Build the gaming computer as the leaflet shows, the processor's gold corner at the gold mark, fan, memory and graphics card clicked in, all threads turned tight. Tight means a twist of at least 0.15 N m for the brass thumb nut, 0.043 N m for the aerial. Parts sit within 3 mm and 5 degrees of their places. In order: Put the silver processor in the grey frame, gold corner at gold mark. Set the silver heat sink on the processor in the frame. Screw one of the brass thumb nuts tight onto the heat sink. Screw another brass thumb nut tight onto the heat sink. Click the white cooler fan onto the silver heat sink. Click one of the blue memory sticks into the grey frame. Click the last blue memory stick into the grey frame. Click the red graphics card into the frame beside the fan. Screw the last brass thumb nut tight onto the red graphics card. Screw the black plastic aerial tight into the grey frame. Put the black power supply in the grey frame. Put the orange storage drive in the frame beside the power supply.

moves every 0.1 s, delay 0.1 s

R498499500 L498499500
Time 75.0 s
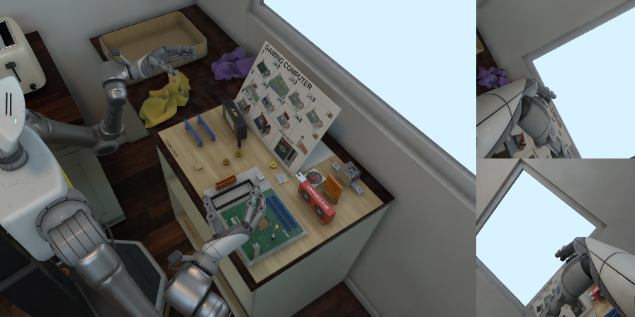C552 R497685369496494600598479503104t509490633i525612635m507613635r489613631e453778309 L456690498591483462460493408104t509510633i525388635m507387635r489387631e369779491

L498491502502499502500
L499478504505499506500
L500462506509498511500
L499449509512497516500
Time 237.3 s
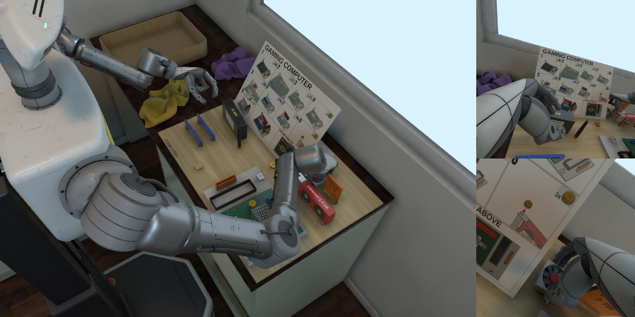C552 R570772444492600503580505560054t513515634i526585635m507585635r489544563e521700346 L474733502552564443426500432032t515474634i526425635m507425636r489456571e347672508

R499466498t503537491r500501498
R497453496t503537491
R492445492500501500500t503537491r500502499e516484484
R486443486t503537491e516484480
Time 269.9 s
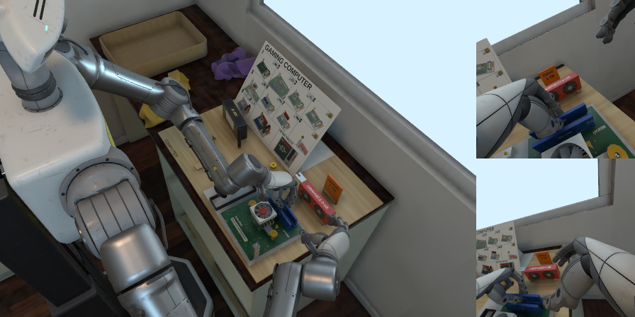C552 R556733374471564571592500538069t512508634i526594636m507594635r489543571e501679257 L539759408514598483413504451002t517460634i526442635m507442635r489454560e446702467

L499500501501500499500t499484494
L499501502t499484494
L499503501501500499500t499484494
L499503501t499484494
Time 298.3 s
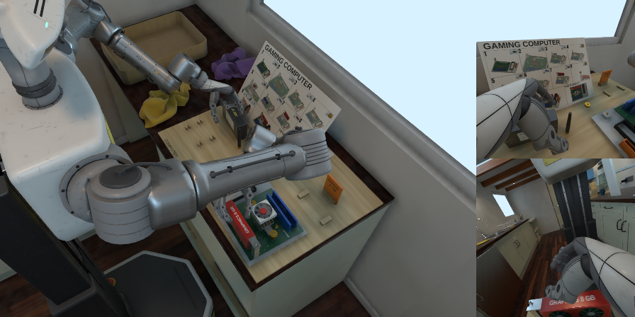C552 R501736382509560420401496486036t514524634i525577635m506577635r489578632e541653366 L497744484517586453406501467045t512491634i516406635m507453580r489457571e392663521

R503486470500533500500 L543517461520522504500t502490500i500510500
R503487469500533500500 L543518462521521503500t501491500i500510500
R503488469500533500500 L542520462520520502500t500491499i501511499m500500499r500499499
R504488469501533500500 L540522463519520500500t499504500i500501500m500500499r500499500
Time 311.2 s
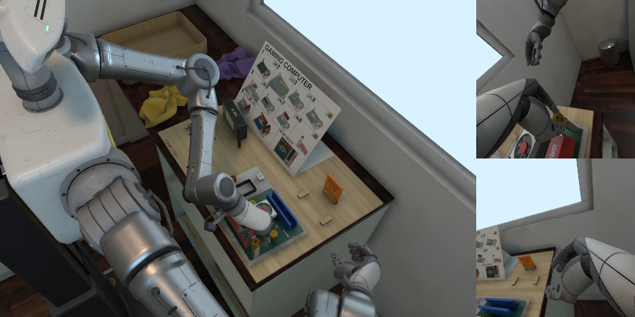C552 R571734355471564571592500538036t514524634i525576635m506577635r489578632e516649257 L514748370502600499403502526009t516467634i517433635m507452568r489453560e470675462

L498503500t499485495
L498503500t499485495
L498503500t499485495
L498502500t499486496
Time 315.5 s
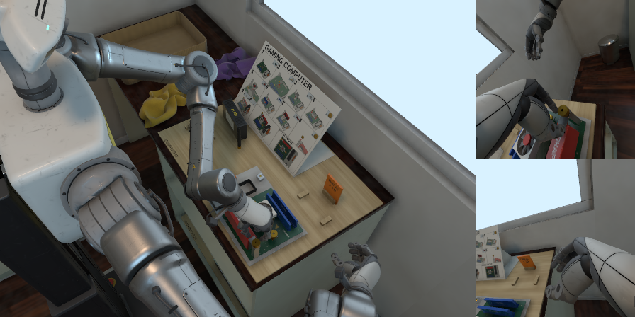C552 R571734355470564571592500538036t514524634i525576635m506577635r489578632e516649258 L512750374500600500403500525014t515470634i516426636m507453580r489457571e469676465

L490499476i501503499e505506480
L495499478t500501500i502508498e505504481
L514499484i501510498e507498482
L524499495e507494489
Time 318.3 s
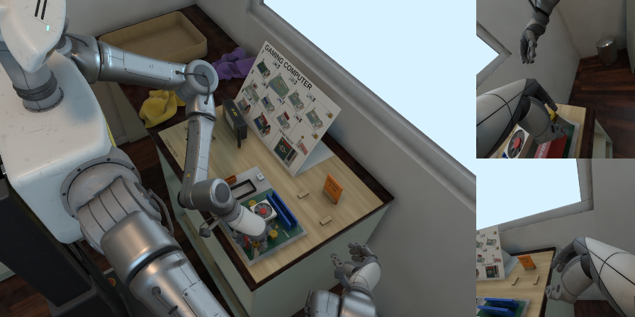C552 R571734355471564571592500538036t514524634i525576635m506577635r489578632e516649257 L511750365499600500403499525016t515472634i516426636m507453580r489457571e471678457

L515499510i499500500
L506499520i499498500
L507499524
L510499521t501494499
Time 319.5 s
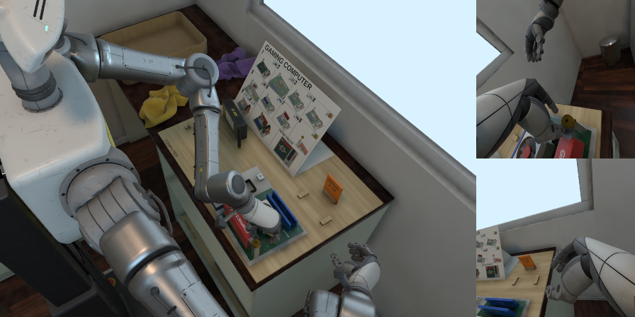C552 R571733355471564571592500538036t514524634i525576635m506577635r489578632e516649258 L519750373500600500403500525015t515471634i516427635m507453580r489457571e470675463

L470500503500500499500t500501500e494505508
L481500492t500501500
L491499481
L490499476i501506500
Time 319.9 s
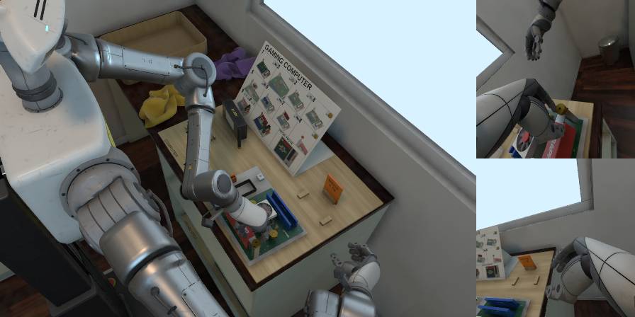C552 R571733355471564571592500538036t514524634i525576635m506577635r489578632e516649258 L511750373501600500403501525019t515472634i515420636m507453580r489457571e469678463

L496499478i502510499
L514499484i502512499
L524499496i501505499e508492488
L515499511i500499500e503492503
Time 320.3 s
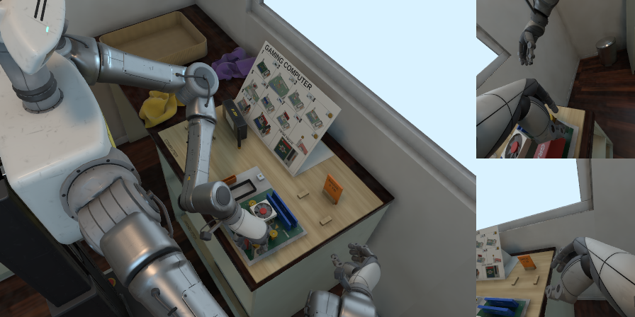C552 R571733355471564571592500538036t514524634i525576635m506577635r489578632e516649257 L514750364500600500403500525014t515472634i517429635m507453580r489457571e471678456

L506499520i499498500e498494514
L507499524i499498500e497495516
L502499522t501495499e496496516
L483500516t501493499e493501516
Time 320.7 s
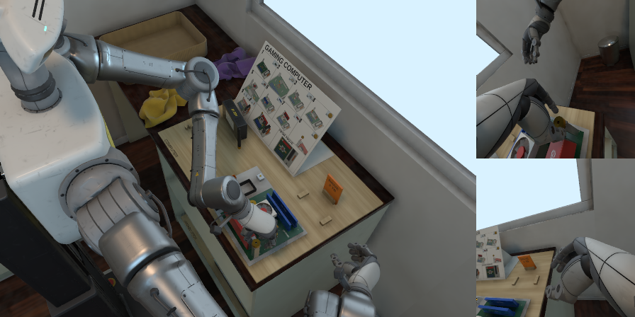C552 R571733355471564571592500538036t514524634i525576635m506577635r489578632e516649258 L517750372500600500403500525020t514476635i516428635m507453580r489457571e470676463

L473500505
L482499491t500499500
L491499481t500501500
L490499476
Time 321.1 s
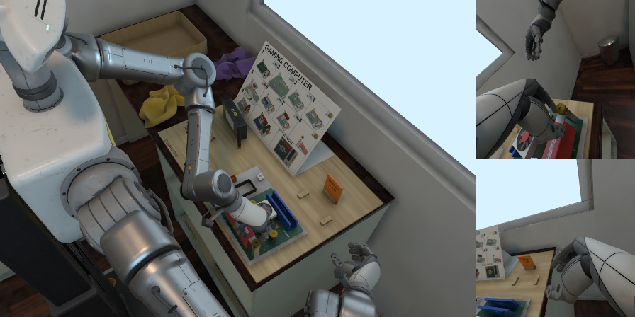C552 R571733355471564571592500538036t514524634i525576635m506577635r489578632e516649258 L511750373501600500403501525018t515471634i515421636m507453580r489457571e468678463

L496499478i502510499
L514499484i502512499e509496481
L524499495i501505499e509491488
L515499510i500499500
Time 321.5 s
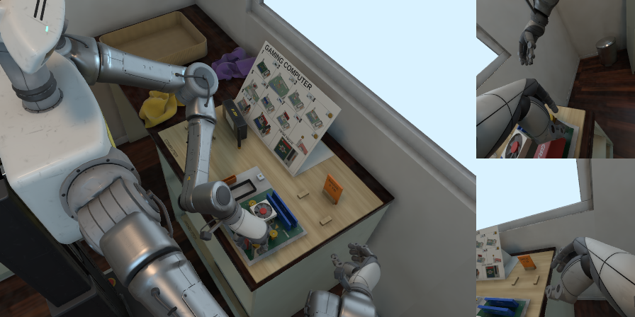C552 R571733355471564571592500538036t514524634i525576635m506577635r489578632e516649258 L514750365500600500403500525014t515472634i517429635m507453580r489457571e471678456

L506499520i499498500
L507499524
L502499522t501495500
L483499516t501493499e493500516
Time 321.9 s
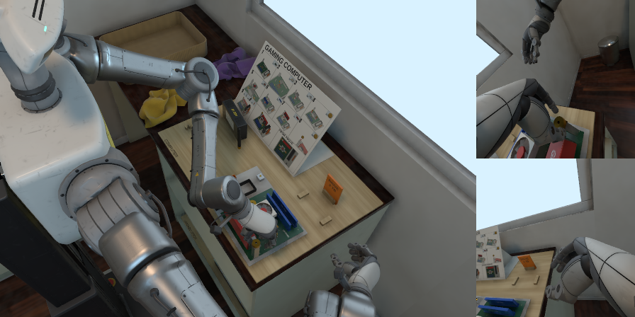C552 R571733355471564571592500538036t514524634i525576635m506577635r489578632e516649258 L517750372500600500403500525019t514476634i516428635m507453580r489457571e469676463

L473500505t501496500e494504509
L482500491t500499500e500505494
L491499481t500501500
L490499476
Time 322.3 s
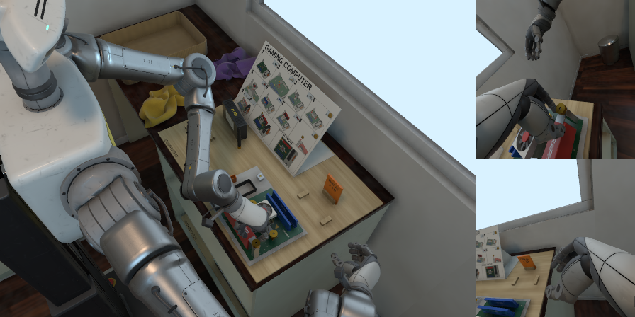C552 R571733355471564571592500538036t514524634i525576635m506577635r489578632e516649258 L511750373501600500403501525017t515471634i515421636m507453580r489457571e468678463

L495499478i502509499
L514499484i502511499
L524499495e509492488
L515499510i499500500
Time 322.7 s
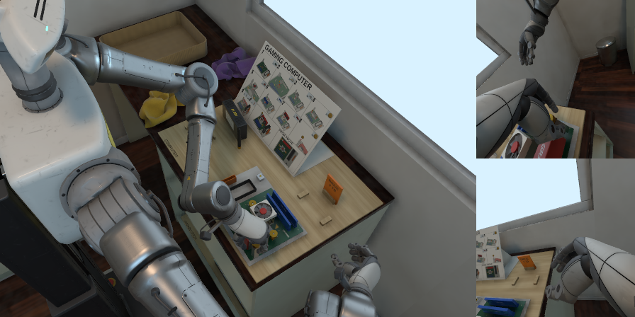C552 R571733355471564571592500538036t514524634i525576635m506577635r489578632e515649257 L514750365500600500403500525015t515472634i517429635m507453580r489457571e471678456

L506499520i499498500
L507499524
L502499522t501495500i500499500
L483499516t501493499
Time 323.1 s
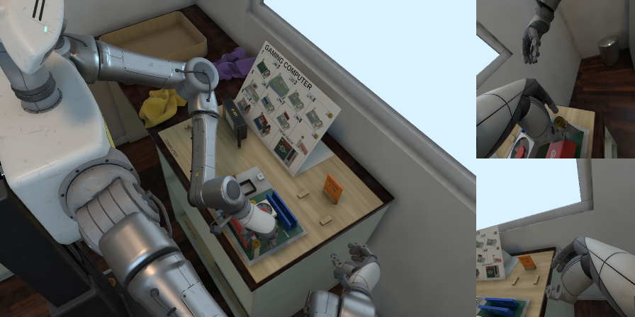C552 R571733355471564571592500538036t514524634i525576635m506577635r489578632e516649258 L518750372500600500403500525020t514476635i516427635m507453580r489457571e469676463

L473500505e494504509
L482499491t500499500
L492499480t500501500
L490499476
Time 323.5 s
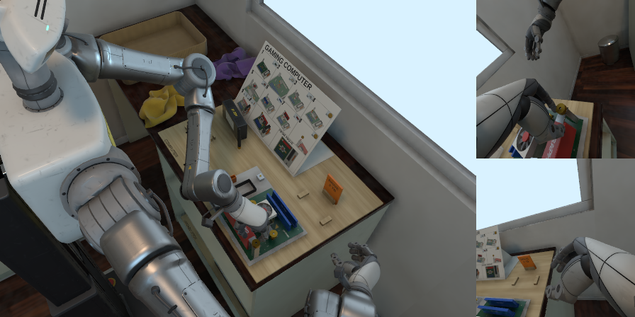C552 R571733355471564571592500538036t514524634i525576635m506577635r489578632e516649258 L511750373501600500403501525018t515471634i515421636m507453580r489457571e468678463

L495499478i502509499
L514499485i502511498e508497482
L524499495i500505499e509492488
L515499510i499500500
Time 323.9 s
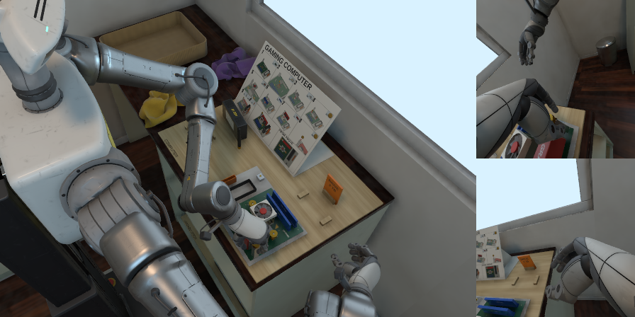C552 R571733355471564571592500538036t514524634i525576635m506577635r489578632e516649257 L514750365500600500403500525014t515471634i517429635m507453580r489457571e471678456

L506499520i499498501
L507499524t500499500
L509499520t501495500
L506499510t501493500
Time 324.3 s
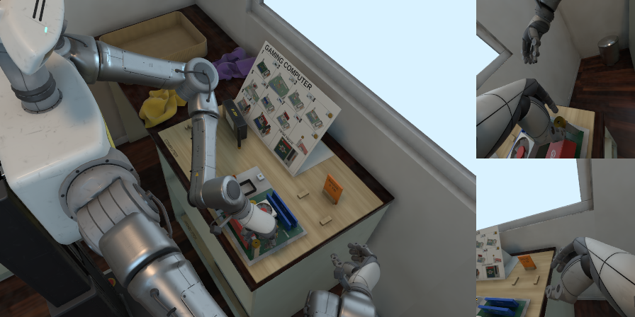C552 R571733355471564571592500538036t514524634i525576635m506577635r489578632e516649258 L518750372500600500403500525020t514476635i516427636m507453580r489457571e469677462

hold
Lt500499500
hold
hold
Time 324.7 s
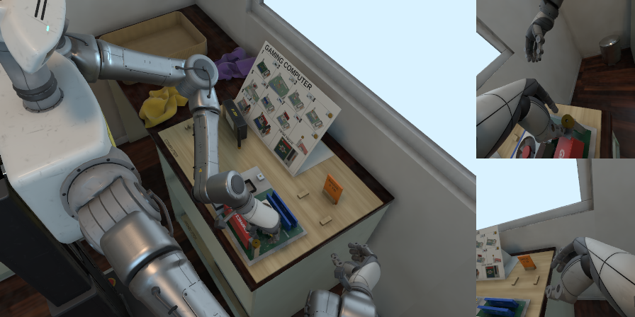C552 R571734355471564571592500538036t514524634i525576635m506577635r489578632e516649257 L519750373500600500403500525015t515471635i516427636m507453580r489457571e469676463

hold
L485499504t500500499
L473499506e494502509
L478499497500499500500
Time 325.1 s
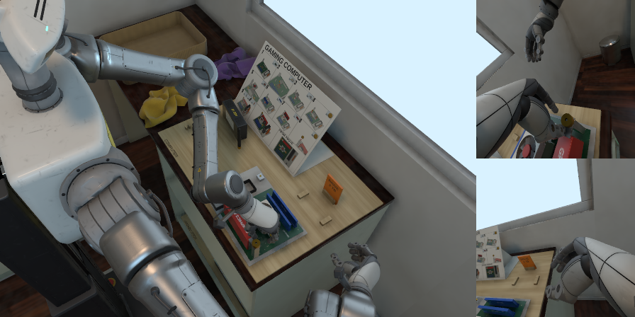C552 R571734355470564571592500538036t514524634i525576635m506577635r489578632e516649258 L515750374500600500403500525015t515471634i516427636m507453580r489457571e468677465

L490499485
L493500478
L492499478i501506499
L505499482i502508499
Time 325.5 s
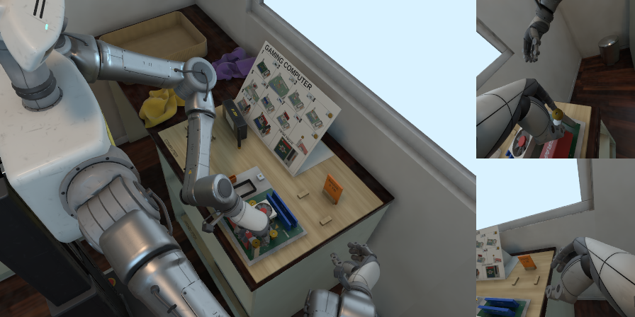C552 R571734355470564571592500538036t514524634i525576635m506577635r489578632e516649258 L511750368500600500403500525018t515471634i515422636m507453580r489457571e469680459

L520499491t500500501i501504499e509494485
L518499505i500501500
L507498517i499499500
L505499523
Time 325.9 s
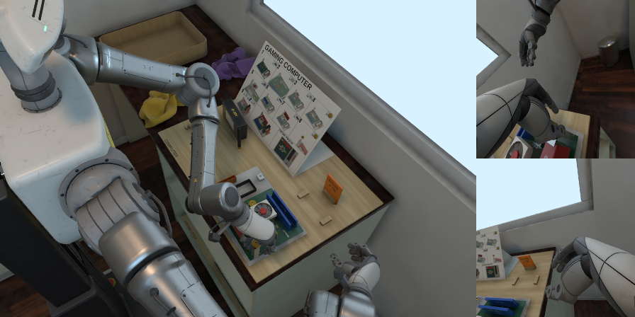C552 R571734355471564571592500538036t514524634i525576635m506577635r489578632e516649258 L516750366500600500403500525017t514474635i517428635m507453580r489457571e470678458

L507499524t501496499
L494499518t501492498
L477499510t501494499e494501512
L479499495t500499500
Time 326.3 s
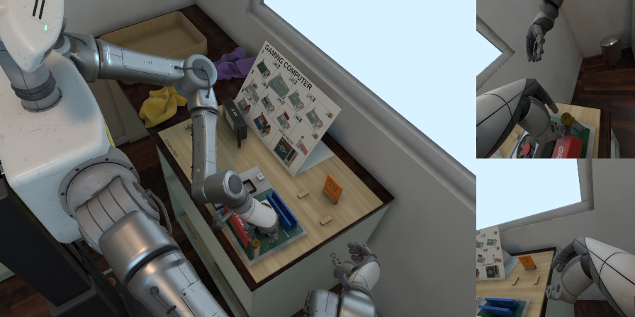C552 R571734355470564571592500538036t514524634i525576635m506577635r489578632e516649258 L515750374500600500403500525014t515471634i516427635m507453580r489457571e468677465

L490499483t500501500
L492500478
L491500478t500501500
L505499483i502507499
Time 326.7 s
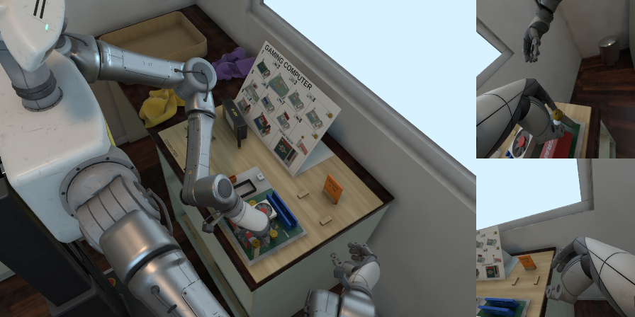C552 R571734355471564571592500538036t514524634i525576635m506577635r489578632e516649258 L511750368500600500403500525017t515471634i515423636m507453580r489457571e469680459

L521499491i501504499
L518499505i500501500e506491498
L507499517
L505498523
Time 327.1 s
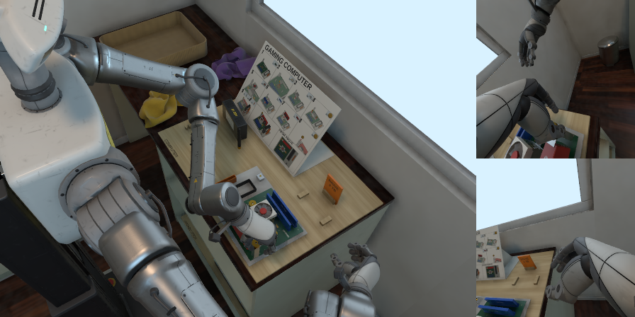C552 R571734355471564571592500538036t514524634i525576635m506577635r489578632e516649258 L516750366500600500403500525016t515472634i517427635m507453580r489457571e470678458

L508499527
L494499520t501493499
L477500510
L479499495t500499500
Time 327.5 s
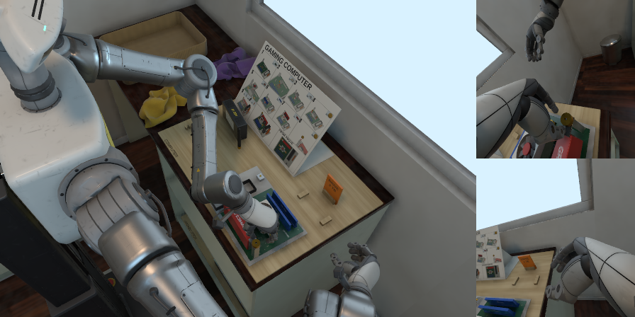C552 R571734356470564571592500538036t514524634i525576635m506577635r489578632e516649258 L515750375500600500403500525015t515472634i517427635m507453580r489457571e467678465

L490499483e505502486
L492499478
L491499477
L505500484i501507499
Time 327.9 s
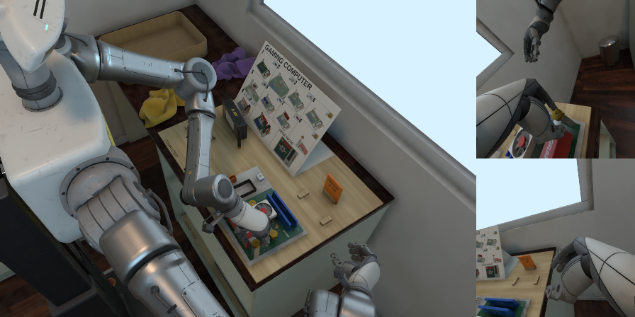C552 R571734355471564571592500538036t514524634i525576635m506577635r489578632e516649258 L511750368500600500403500525017t515471634i516423636m507453580r489457571e469680459

L521499492
L518499505i500501500
L506499516i500499500
L504499523e499492517
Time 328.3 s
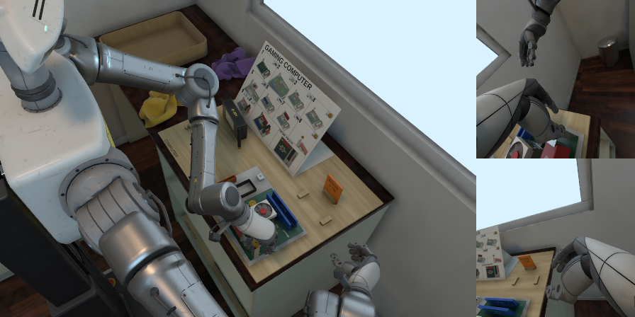C552 R571734355471564571592500538036t514524634i525576635m506577635r489578632e516649258 L516750366500600500403500525017t515473634i517428635m507453580r489457571e470679458

L508499526e499490517
L494499519t501493499
L477499510
L478499495t500499500
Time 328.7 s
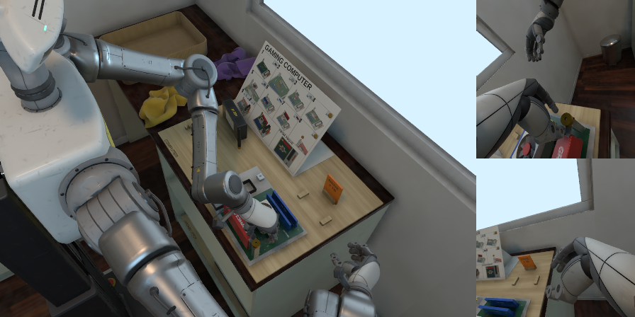C552 R571734355470564571592500538036t514524634i525576635m506577635r489578632e516649258 L515750374500600500403500525015t515471634i517427635m507453580r489457571e467678465

L490499483
L493500478t500501500
L491500478i501506499e506503481
L505499484i501507499
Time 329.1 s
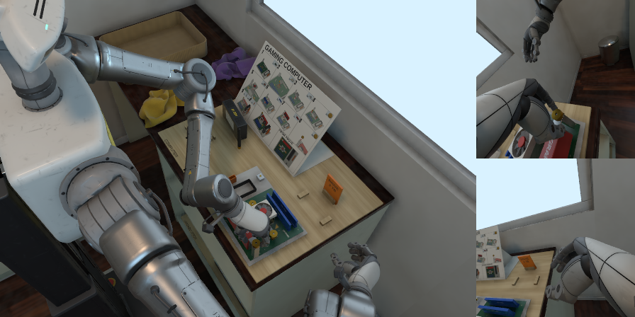C552 R571734355471564571592500538036t514524634i525576635m506577635r489578632e516649258 L511750368500600500403500525017t515471634i516423636m507453580r489457571e469680459

L521498491
L518499505i499500500
L507499517i499499500
L505499523
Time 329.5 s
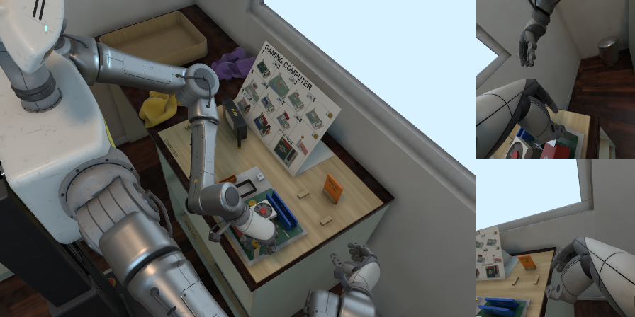C552 R571734355471564571592500538036t514524634i525576635m506577635r489578632e516649258 L516750366500600500403500525017t515473634i516428635m507453580r489457571e470679458

L509498524501499499500e500491514
L504492513500492500500t501493499
L496487501500484500500t501493499
L489488492500479500500t500497500
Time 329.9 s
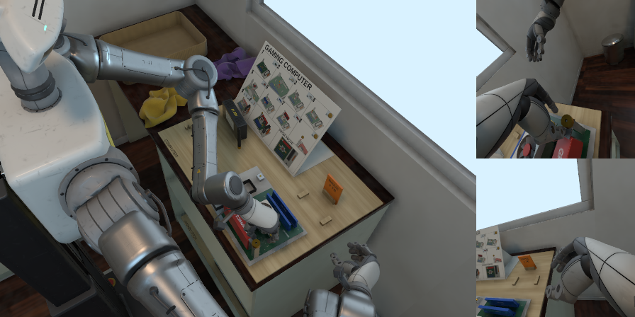C552 R571734356470564571592500538036t514524634i525576635m506577635r489578632e516649258 L518748373500600500401500517016t515472634i516427635m507453580r489457571e469678461

L488492491501477499500t500500501
L489496494501480499500t500501500e499513478
L492497497501486500500t500501500
L495499499501492500500
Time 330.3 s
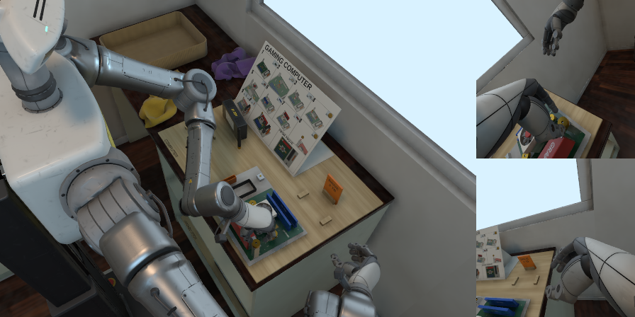C552 R571733355471564571592500538036t514524634i525576635m506577635r489578632e516649258 L514745370500600500401500487015t515471634i516427635m507453580r489457571e468684453

hold
hold
hold
hold
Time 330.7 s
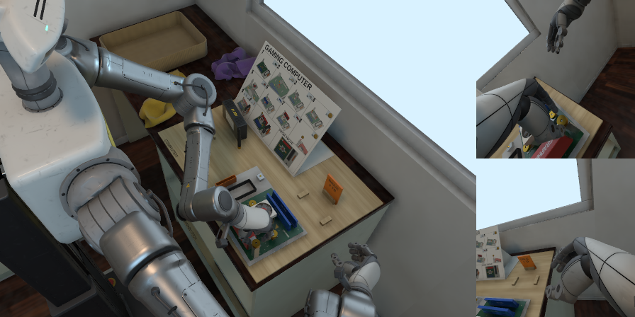C552 R571734355471564571592500538036t514524634i525576635m506577635r489578632e516649258 L514745370500600501401500483015t515471634i516427635m507453580r489457571e468685452

Lt499505501i501494502m500500505
Lt497516502i500482502m499495523
Lt495529501i506470501m498472546
Lt495531498i506473499m497450547
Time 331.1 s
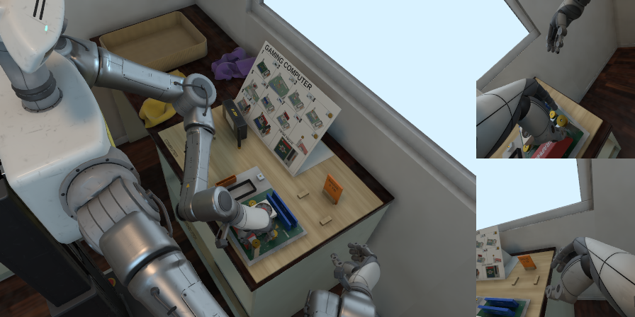C552 R571734355471564571592500538036t514524634i525576635m506577635r489578632e516649258 L514745370500600501401500483045t512488637i518407638m505447608r489457571e468685452

Lt497522497i507480497m501442528
Li505491498m502464507
Li503496499m502482500
hold
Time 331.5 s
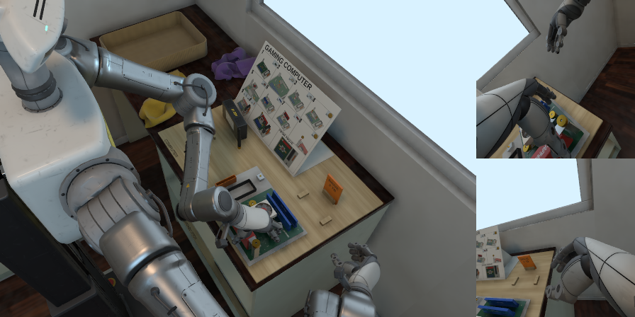C552 R571733355471564571592500538036t514524634i525576635m506577635r489578632e516649258 L514745370500600501401500483104t509509633i525388635m506390635r489457571e468685452

Lt500497500i500501500m501503500
Lt501494501i500505501m501509500
L499501500t501491501i500508501m500511500
Lt502490500i500509500m500510500
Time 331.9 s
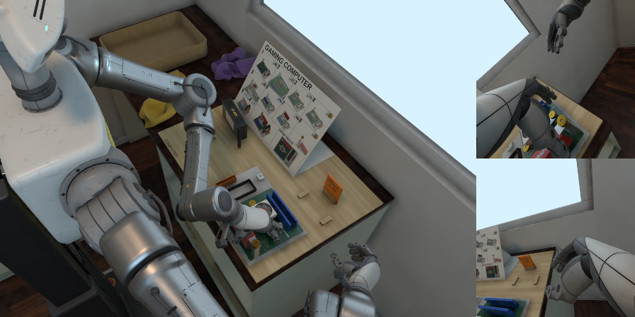C552 R571733355471564571592500538036t514524634i525576635m506577635r489578632e516649258 L514746370500600501401500483092t510503634i525393636m507397636r489457571e468685452

L498501500t502490500i500510500m500510500
L498501500t502491500i500509500m500511500
L499501501t501491500i500510500m500511500
L499501501t502490500i500510500m500511500
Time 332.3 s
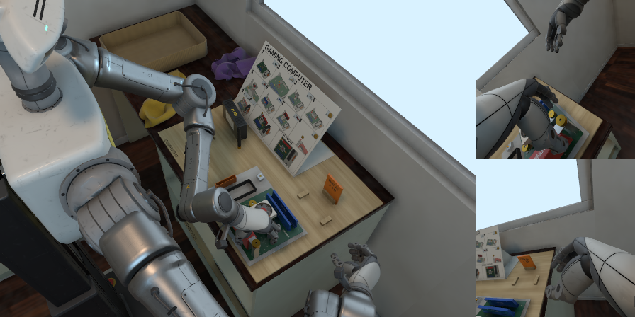C552 R571733355471564571592500538036t514524634i525576635m506577635r489578632e516649258 L514746370500600501401500483066t512491634i525406636m507411636r489457571e468685452

L499501500t502490500i500509500m500511500
L498501500t502490500i500509500m500505500
L498501500t502491500i500510500m500505500
L499501500t500498500i500506500m500504500
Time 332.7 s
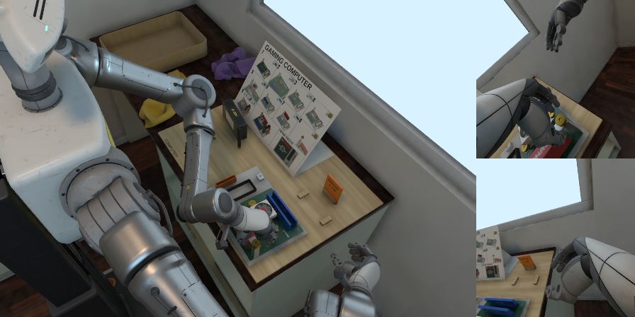C552 R571734355471564571592500538036t514524634i525576635m506577635r489578632e516649258 L514747370500600501401500483043t514478634i525419636m507420636r489457571e468685452

L499501500499501500500t500497500i500505500
Li500503499
L499501501500500500500t500492499i500506499m500504499r500500499
L499501501t500499500i500501500m500500499r500500501
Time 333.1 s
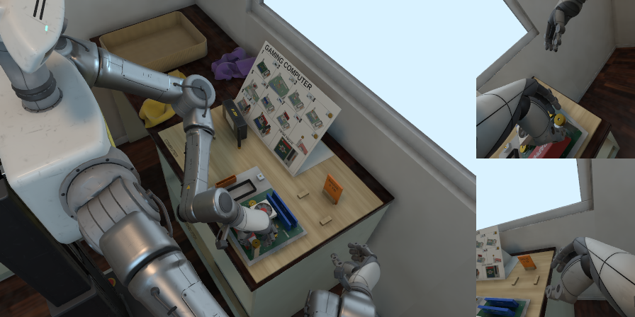C552 R571733355471564571592500538036t514524634i525576635m506577635r489578632e516649258 L514748370500600500401500484034t514474634i525425635m507425635r489457571e467686452

L499501500i500499500m500499500r500500501
L498501500
L498501501t500501500
L499501501
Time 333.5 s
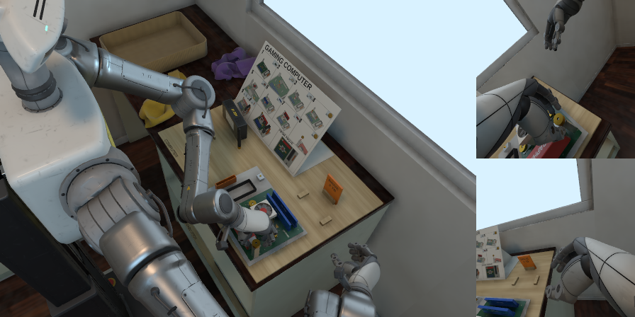C552 R571734355471564571592500538036t514524634i525576635m506577635r489578632e516649258 L514749370500600500401500484035t514475634i525424635m507424635r489457572e467686452

L499501501
L499501500
L499501500
hold
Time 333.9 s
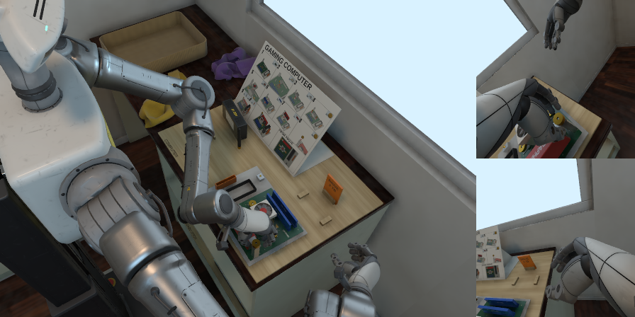C552 R571734355471564571592500538036t514524634i525576635m506577635r489578632e516649258 L514750370500600500401500484035t514475634i525424635m507424635r489457572e467686452

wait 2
L498499500t501497500i500503500m500503500
Lt501495500i500504500m500505500
Li500504500m500505500
Lt501496500i500504500m500505500
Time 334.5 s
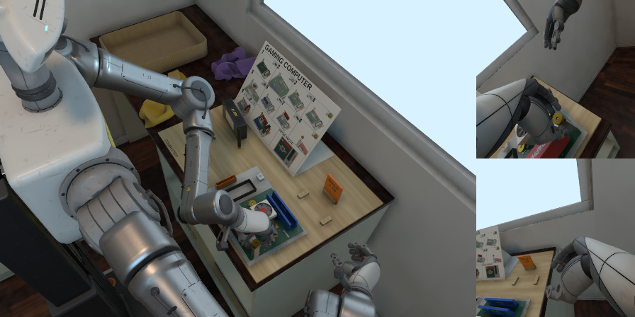C552 R571733355471564571592500538036t514524634i525576635m506577635r489578632e516649258 L514750370500600500401500484028t515472634i525427635m507427635r489457572e467687451

Lt501497500i500504500m500505500
Lt501497500i500504500m500505500
Lt501497500i500504500m500505500
Lt500501500i500504500m500501500
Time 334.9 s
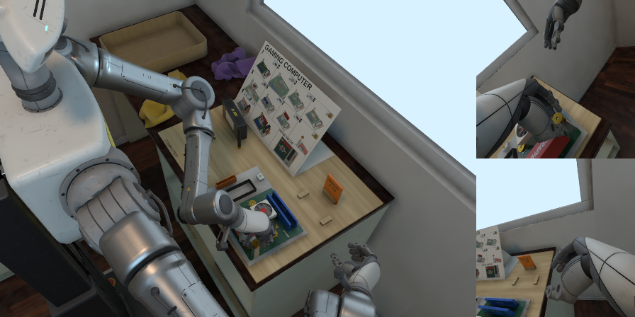C552 R571733355471564571592500538036t514524634i525576635m506577635r489578632e516649258 L514750370500600500401500484020t515469634i525432635m507433636r489457572e467687451

Li500505500
Lt501489497i499504498m500506497r500500498
L498500500500504500500t502477493i498509496m499512495r500500497
L497499500500508500500t502477493i498509496r500500497
L498499501499512500500t502479494i499510497r500500497
